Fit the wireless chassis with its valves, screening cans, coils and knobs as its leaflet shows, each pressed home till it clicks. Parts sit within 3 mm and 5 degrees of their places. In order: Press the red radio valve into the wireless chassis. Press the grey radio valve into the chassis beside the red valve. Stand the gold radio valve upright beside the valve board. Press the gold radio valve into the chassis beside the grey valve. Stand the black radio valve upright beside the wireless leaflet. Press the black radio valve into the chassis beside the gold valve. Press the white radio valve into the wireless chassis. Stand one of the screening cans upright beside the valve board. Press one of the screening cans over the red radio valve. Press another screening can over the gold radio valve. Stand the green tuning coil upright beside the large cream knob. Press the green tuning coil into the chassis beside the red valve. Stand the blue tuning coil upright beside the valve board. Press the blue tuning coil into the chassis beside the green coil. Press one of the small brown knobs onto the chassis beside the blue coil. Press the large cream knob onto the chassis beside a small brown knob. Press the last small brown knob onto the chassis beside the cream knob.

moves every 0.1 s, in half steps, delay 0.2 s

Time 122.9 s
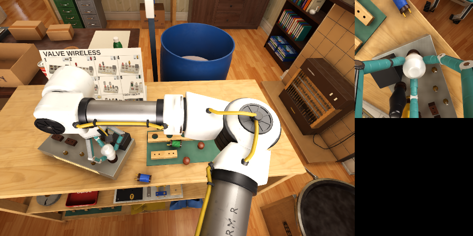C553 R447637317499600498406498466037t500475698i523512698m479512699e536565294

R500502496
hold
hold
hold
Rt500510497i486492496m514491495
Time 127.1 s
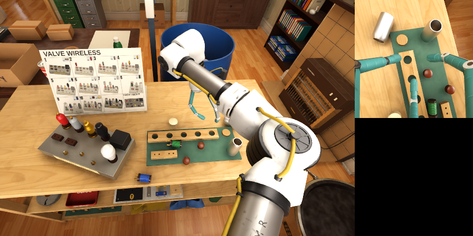C553 R546633356542588479445506417056t500466699i530518700m470517700e552569286

R600578539489482490500
R566576526492488492500
R537558514
R515536504
hold
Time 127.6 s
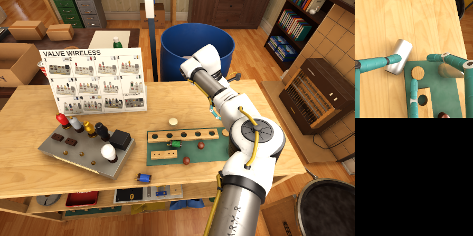C553 R570647366552582475456499410056t500466699i530518700m470517700e544576291

R500504496502498499500
hold
hold
hold
hold
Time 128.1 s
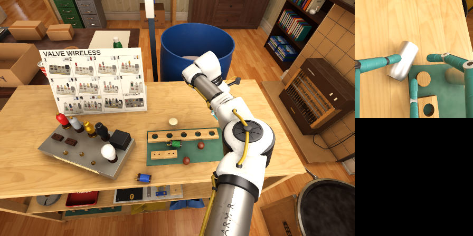C553 R573652367553581475458500409056t500466699i530518700m470517700e542579292

hold
R497494493
hold
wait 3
Rt500487501i493495500m507496500
hold
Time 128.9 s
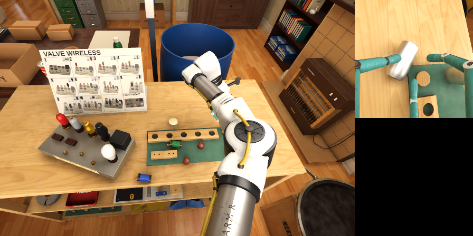C553 R573651367553581476458500409056t500466699i530518700m470517700e543578292

Rt500486501i493495500m507496500
Rt500487500i493496500m507496500
Rt500488500
Rt500491499m504497500
hold
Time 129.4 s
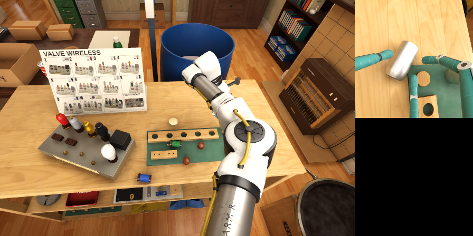C553 R573651367553581475458500409054t500446700i520511700m480512700e543578292

hold
hold
R497518497
R497538497e474518511
R494554496
R497554497
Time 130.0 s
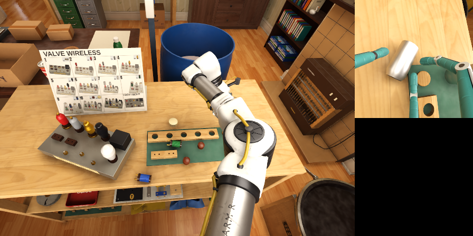C553 R572653367553581475458500409054t500440699i518510700m482510699e543579292

R498538495
hold
hold
hold
hold
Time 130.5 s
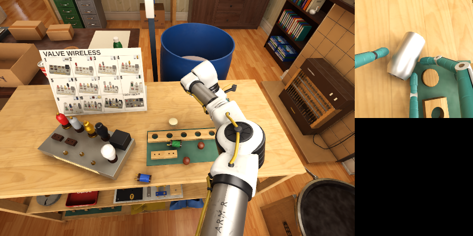C553 R572661367553581475458500409054t500440699i518510700m482510699e540582293

Rt500503500i497498500m503499500
Rt500505500i495497500m504498500
Rt500505500i495497500m504498500
Rt500505500i495497500m504498500
Rt500505500i495497500m504498500
Rt500505500i495497500m504498500
Rt500505500i495497500m504497500
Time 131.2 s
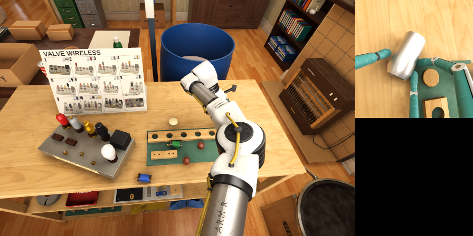C553 R572661367553581475458500409043t500445699i512507700m487508699e540582293

Rt500500501i499500499m504497500
Rt500501500i497498498m502499499
Rt500510499i488493495m509494496
Rt500519498i481488492m516490492
Rt500523496i478485489m521487489
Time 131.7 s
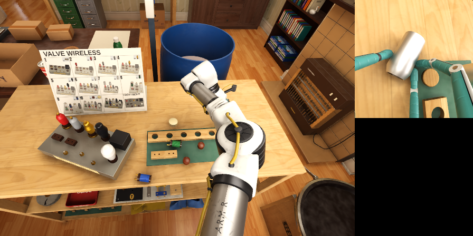C553 R572661367553581475458500409035t500448700i508505699m492505700e540582293

R498494495t500522497i482485490m519487490
R495474493t500523496i482483490m519486490
R483452492502500505500t500521498i479485489m518485491
R455430487508500518500t500521497
R422422482514500533500
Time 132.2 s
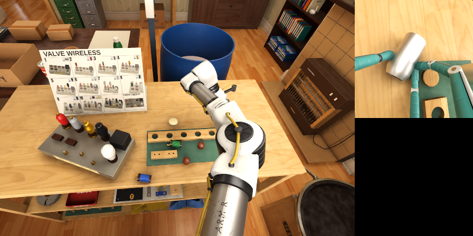C553 R572661367553581475458500409029t500451699i503505698m495505698e541582293

R386424478523500547500
R362432475525500557500e575468452
R346444473527500562500e573478448
R339456472529500566500e571490447
R334468470530500568500e567502444
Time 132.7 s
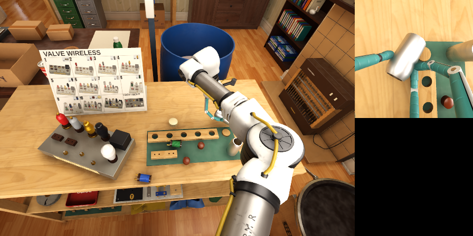C553 R556649365535592485459501409029t500451699i502505698m494505698e553575286

R332476471529500570500
R332482471530500572500m518484490
R332490471530500572500
R332498471530500572500
R332504471530500572500
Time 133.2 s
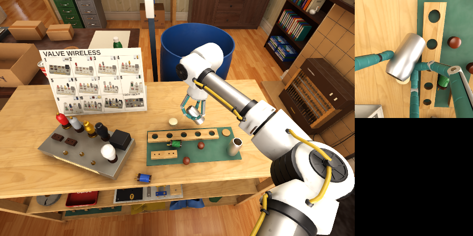C553 R521644362493600505459501409029t500451699i502505698m494505698e567574275

R333514473530500572500
R333522473530500572500
R343532475530500568500
R359542477527500560500
R392550482521500548500
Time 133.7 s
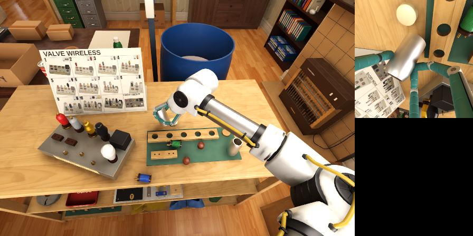C553 R486644359449583523459501409029t500451699i502505698m494504698e575578266

R426554486514502533500
R459540492
R480524494
R491508495502500504500
Rm518483490
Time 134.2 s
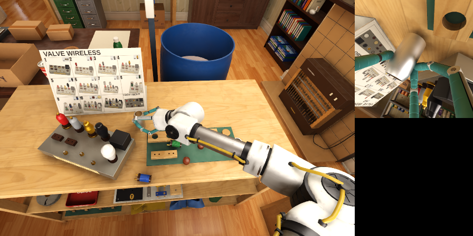C553 R464652357428561533459500409029t500451699i502505698m494504698e575581266

hold
hold
R498508496507500497500
R498518495511500495500
R498518495511500495500
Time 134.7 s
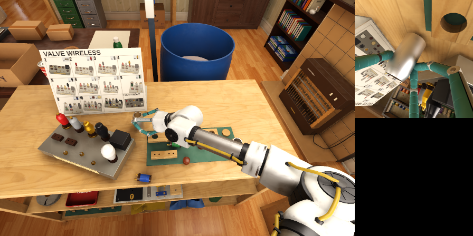C553 R463653357427559533459500409028t500451699i502505698m493504698e574582266

R498510495508500499500
hold
hold
hold
hold
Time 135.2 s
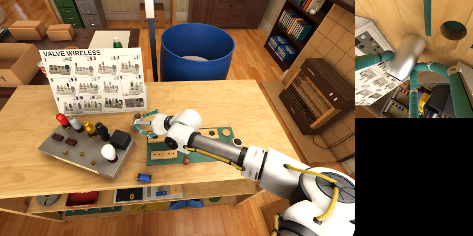C553 R464655357428559537459506409029t500451699i502505698m493504698e575582266

Rt500511499i490492495m509491496
R498502496t500501500i500500501m500500501
Rt500499500i501500500m499500500
Rt500499500i502501500m499501499
R496502495t500498500i502500499m499500499
Rt500498500i503501500m499500499
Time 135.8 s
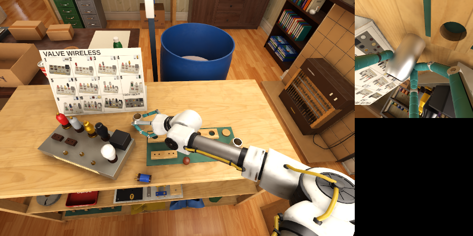C553 R464656357428558537459506409032t500449699i502506699m491505700e575582266

Rt500492500i513505500m488506500
R497496497499500498500t500488500i523510501m479512500
R496486500495500489500t500484501i530515501m471517501
R495476504490500476500t500483501i532517501m472517501
R492472508481500462500t500490500i523512500m481511500e469480540
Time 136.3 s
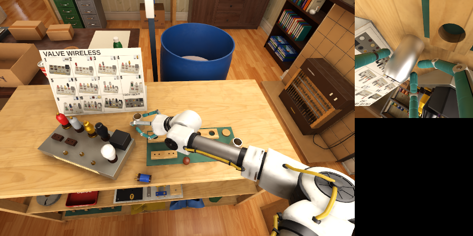C553 R463656357428559537459506409054t500440699i515511699m480511699e575582266

R492472512477500453500t500497500
R489474516473500444500t500502500i505502500
R490476517472500440500t500504500
R490480517470500437500t500504500
R490480517469502435500t500505500
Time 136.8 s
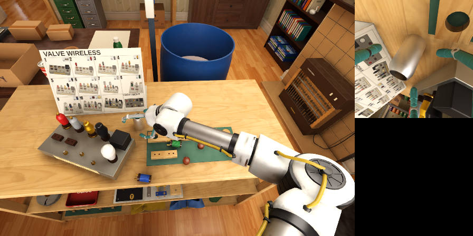C553 R463654359443577529460505408110t500426700i548528699m452528699e568579273

R489482516470500437500t500504500
R488482516472500440500t500504500
R489486514475500448500t500504500
R491488510478500455500t500505500
R493492505486500469500t500505500
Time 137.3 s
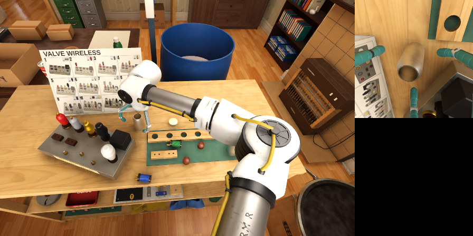C553 R464652362480597510462502408106t500433699i549528700m452528699e545572290

Rt500505500
Rt500504500
Rt500504500
Rt500504500
hold
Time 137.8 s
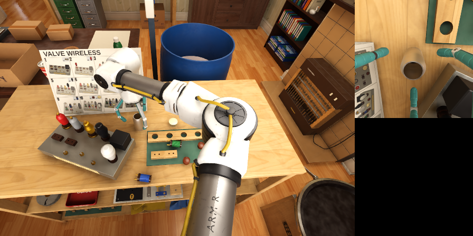C553 R464651363500600500462500408101t500440699i549528700m452528699e530569297

Rt500501500
hold
hold
R501498497
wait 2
R502494499500502500500t500506500i495497500m505497500
R502492499t500511500i490494500m510494500
R502492499t500512500i490494500m511494500
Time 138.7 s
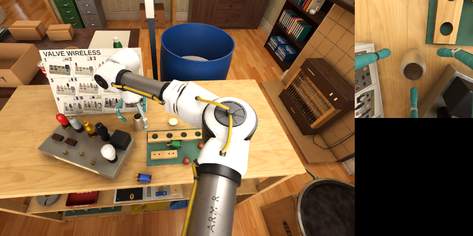C553 R465652363500600501462500408099t500444699i549528700m452528699e530569297

Rt500512500i490494500m511494500
Rt500512500i490494500m510494500
R501496497499500498500t500512500i489494500m510494500
Rt500512500i489494500m510494500
Rt500512500i489494500m510494500
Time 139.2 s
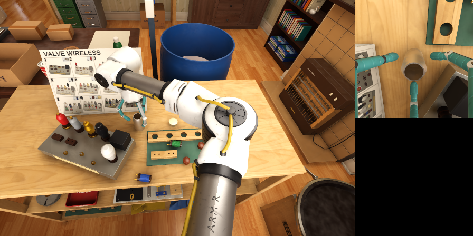C553 R465651363500600500461500408065t500461700i535520700m466519699e530568297

R498498496500500500500t500506500i495497500m505497500
Rt500509497i488493496m513493496
Rt500522492i471483488m530482488
Rt500535486i456474478m545474478
Rt500535486i456475478m545474478
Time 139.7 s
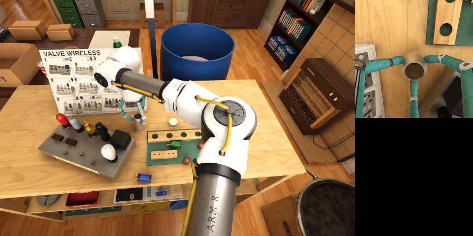C553 R465651363500600500461500408043t500473700i524514700m475515700e529568297

R498492496t500534487m544473478
R498474496m544472478
R492450497t500532488i457474478m544471477e492478501
R475418493e479468503
R450394491e460454504
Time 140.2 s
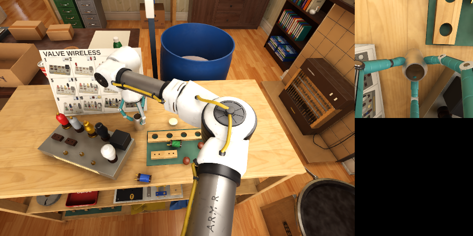C553 R465650363500600500461500408040t500476698i523514699m476516699e529568297

R418384488
R392384484500502500500
R369394481
R356406480e373458510
R344418479500502500500e358464505
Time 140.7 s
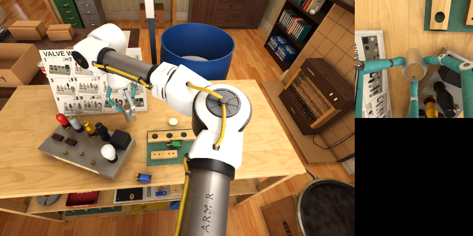C553 R455632362500600500461500408040t500475698i522514699m476515699e522560298

R340428479e347470499
R336440476500502500500e335478492
R333450477500502500500e324484477
R332460475
R337470478502502499500
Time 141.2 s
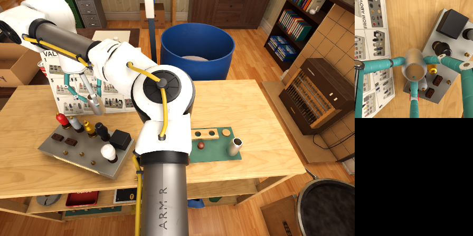C553 R426617359500600500460500409040t500475698i522514699m476515699e495553299

R364482479503502501500
R394492483
R422500486
R447518488
R462538488500502500500
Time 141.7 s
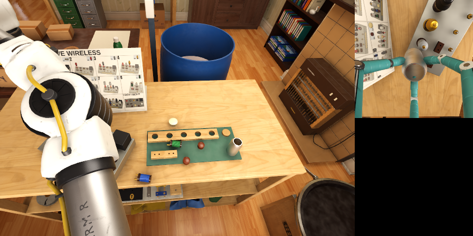C553 R396612356500600499458500409040t500475698i522514699m476515699e460553291

R481554491
R495560493
R501548493502500499500
hold
hold
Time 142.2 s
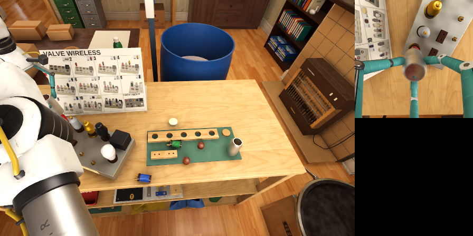C553 R388619355500600499458499409040t500475698i522514699m476515699e446559284

R500502491
hold
hold
hold
Rt500532489i457475479m545471477
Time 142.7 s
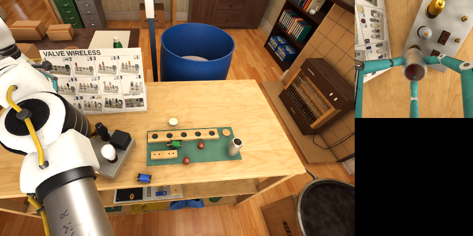C553 R388622355500600500458500409040t500475698i522514699m476515699e452560288

hold
R503498492
hold
hold
hold
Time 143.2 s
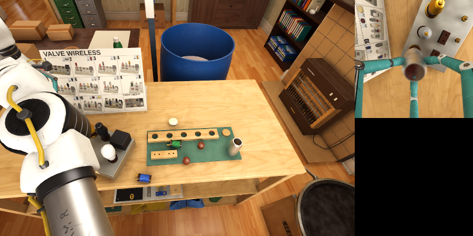C553 R388623355500600500458500409040t500475698i522514699m476514699e452560288

hold
R502506495496500502500
R504516494493500503500
R504534494
R501548493
R501556493
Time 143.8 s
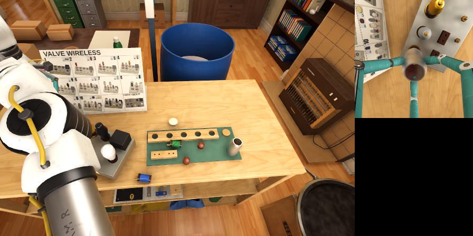C553 R388623355500600499458499409040t500475698i522514699m476514699e451561288

R502556495
R502550495
R502538495
R501528493
R501524493
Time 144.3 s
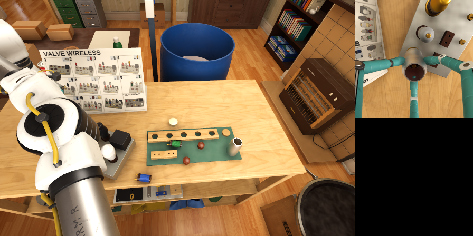C553 R389634355499600497458497409040t500475698i522514699m476514699e454566290

R501522493
R501524493i458474479m545471476
R502524495
R502530495
hold
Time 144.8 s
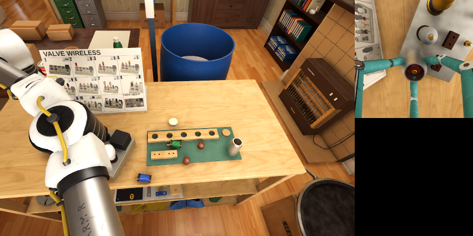C553 R389639355499600497458497409040t500475698i522514699m476514699e455569292

R500528496t500534487m544475479
hold
hold
R500514496
R500502496
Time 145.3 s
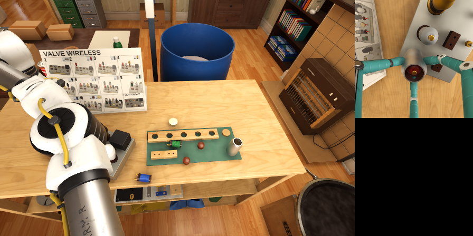C553 R389639355498600498458497409040t500475697i522514698m476514698e455569292

R500494496
R501488493
R501488493
R501488493
hold
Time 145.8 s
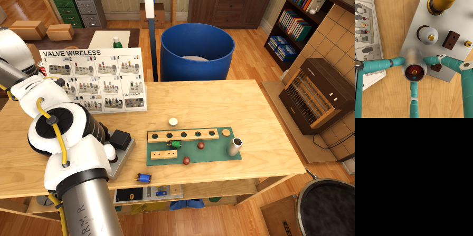C553 R389639355499600497458496409040t500475697i522514698m476515699e455569291

hold
hold
R501496493t500517495i477486492m524486492
R501500493t500499500i499500500m500500501
R501502493i501500500m499500500
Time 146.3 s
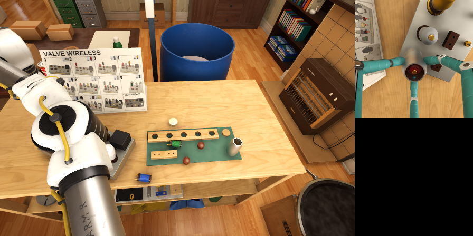C553 R389639355499600496458496410040t500475697i522514699m476515699e456569292

Rt500499500i501501500m499501500
Rt500499500i501501500m499501500
R502496495t500498500i502501500m498501500
R502472495t500490501i510505500m493504500
R504446494t500485501i512506500m490505500
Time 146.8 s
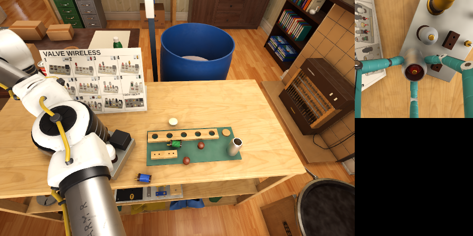C553 R388639355499600497458497409046t500472697i524516699m473516699e456569292

R516430493t500488501
R537430490t500495501i505502500e548460516
R576440489t500499501
R613452483
R644464480500500500500
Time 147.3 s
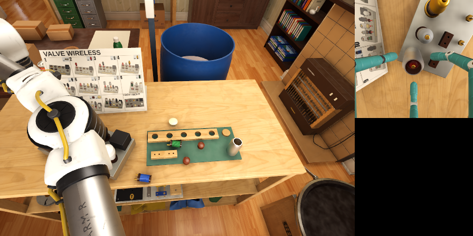C553 R390631355499600497458497409072t500457699i536522699m463521700e458565292

R664472476e696480534
R672478475e692486519
R676482473e685492504
R678488472499500498500e678504492
R676490473e670508480
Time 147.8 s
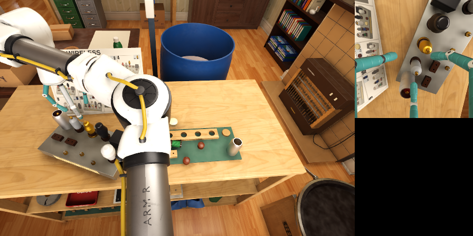C553 R416624352499600498458498409072t500457699i537522699m463521700e493559300

R677494475e664514470
R677494475e657514460
R679498474
R677500475
R677502475499500498500
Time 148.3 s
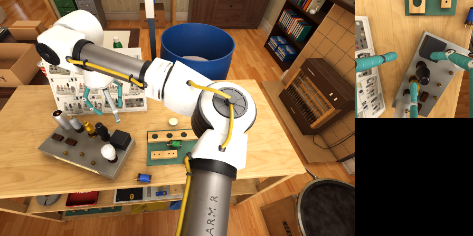C553 R451622347499600498458498409072t500457699i537522699m463521700e527559296

R678504477
R678504477
R677506475
R677508475502500499500
R677510475
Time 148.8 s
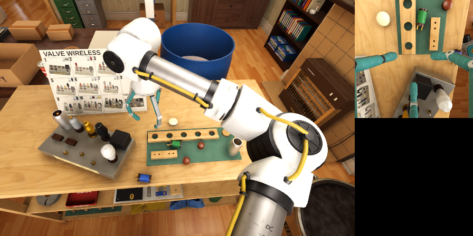C553 R486623343499600498458498409072t500457699i537522699m463521700e555566284

R677514475
R677516475
R675520476
R675522476
R675526476501498497500e552538418
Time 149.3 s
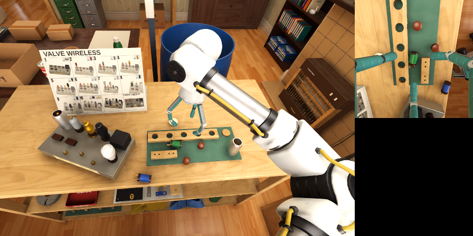C553 R517625339499600499458499409072t500457699i537522699m463521700e574574266

R673532476
R662542477
R644548480
R610552482
R575550487
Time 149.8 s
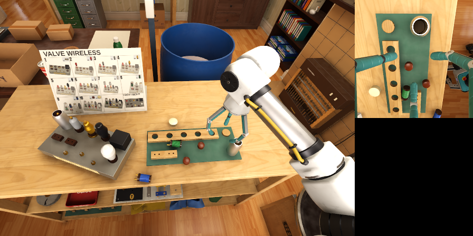C553 R554632335499600499458499409072t500457699i537522699m463521700e585581250

R542536490
hold
hold
hold
hold
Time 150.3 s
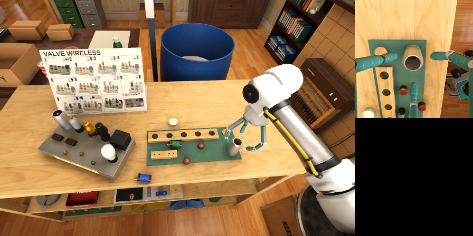C553 R570641332499600499459499409072t500457699i537522699m463521700e588583243

hold
hold
R497496499
R496496502
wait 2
Re497516503
hold
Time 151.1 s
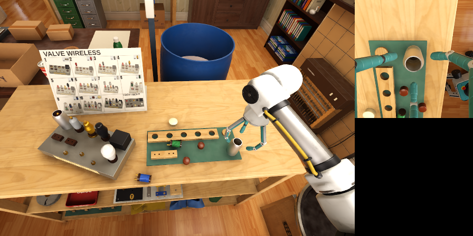C553 R570641333500600499459499409072t500457699i537522699m463521700e588583243

hold
hold
R498510496t500504500i497498500m504498500
R498524495502502499500t500505500i496497500e499508498
R498538495t500505500m504498500e501508497
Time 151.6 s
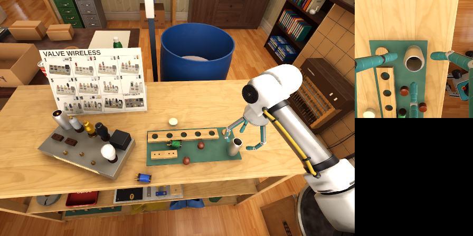C553 R570641333500600500459500409072t500457699i537522699m463521700e588584243

R498542496t500505500i496498500m504498500e500512496
R498536496t500505500i496498500m504497500e501506497
R499528498t500505500i496498500m504497500
R498516496t500505500i496498500m504497500
Rt500505500i496498500m505498500
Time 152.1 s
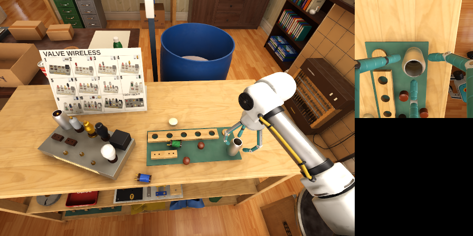C553 R570647333500600500458500409058t500465700i531518699m469518700e588586242

Rt500505500i496498500m505498500
Rt500505500i496498500m505498500
Rt500505500i496498500m505497500
Rt500501500i500499500m501499500
Rt500514496i483490495m518489494
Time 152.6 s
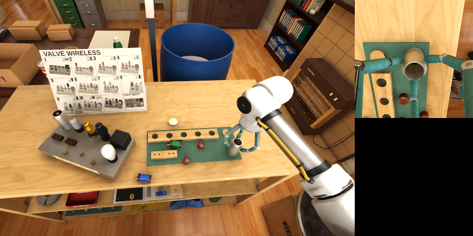C553 R570650333500600500458500409045t500472700i526515699m475515700e588586242

R498494496t500528490i466480486m534480485
R498474496t500538485i454474478m546473477
R495448498t500536486
R476416500t500534487
R451394502i454473478m545472477
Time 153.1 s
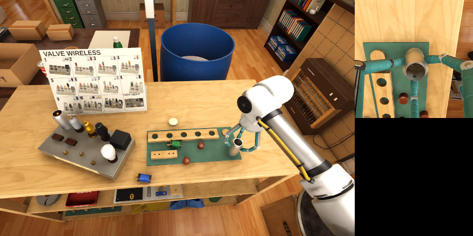C553 R570648333500600500458500409040t500476698i524515699m477515699e588586242

R415388505
R382392506
R358406505
R344418507
R335430507
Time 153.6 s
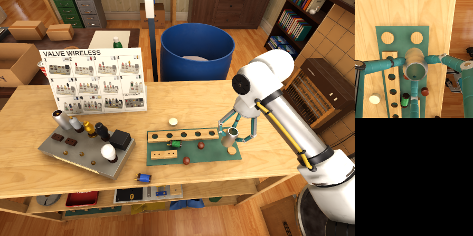C553 R557629334500600501458501409040t500477698i524515699m477514699e586583248

R331440509
R327448508
R327454508i454474477m545473477e429450582
R325458509e422446582
R325460509e414444582
